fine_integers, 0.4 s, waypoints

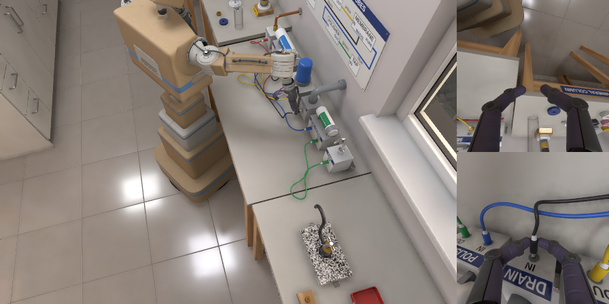R 319 -540 50, 0 -38 -92, 47 81 -34, 7, tips 0 -10 144, 0 14 145. L 317 243 125, 31 -4 -95, 25 97 4, 24, tips 0 21 146, 0 -19 146. Base. Camera -566 -1097 1328, 32 42 -85, 73 -69 -6
31939,-54025,5018,7281,28984,-5775,741,0,-1031,14422,0,1370,14472,31668,24263,12529,3716,27942,33,2355,0,2075,14572,0,-1940,14617,0,0,0

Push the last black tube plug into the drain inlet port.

32619,-54342,4960,7278,28964,-5785,0,0,2067,12420,0,-3130,11074,31660,24266,12528,3714,27941,31,2399,0,2098,14579,0,-1970,14626,20,-9,-1
